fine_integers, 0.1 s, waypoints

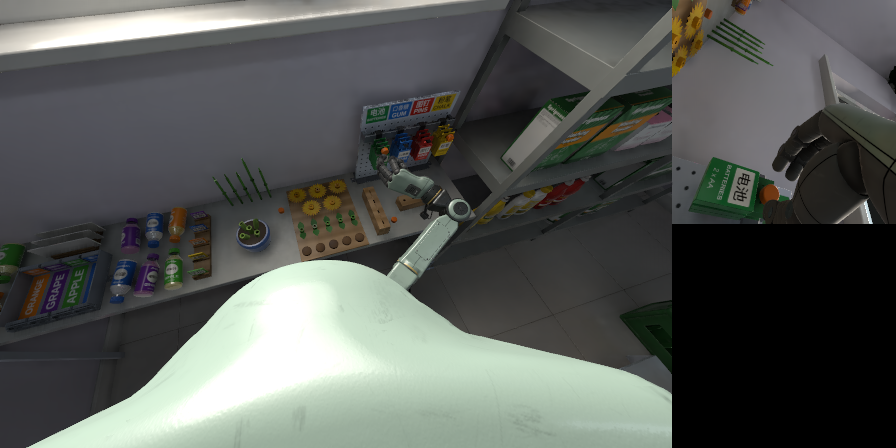R 627 -270 1055, 100 9 -1, -9 95 29, 33, tips 19 30 148, 30 82 150, 8 82 150, -13 48 80. Base. Camera 96 -10 1607, 50 -7 -87, -14 -99 0
62710,-27003,105546,1604,15858,3041,3308,1915,2968,14829,3037,8171,14980,829,8201,14955,-1344,4841,7961,0,0,0

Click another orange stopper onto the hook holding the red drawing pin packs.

61626,-27228,104676,2574,16335,2987,3291,1934,2898,14830,3032,8239,14983,824,8134,14926,-1342,4843,7975,23,1,1
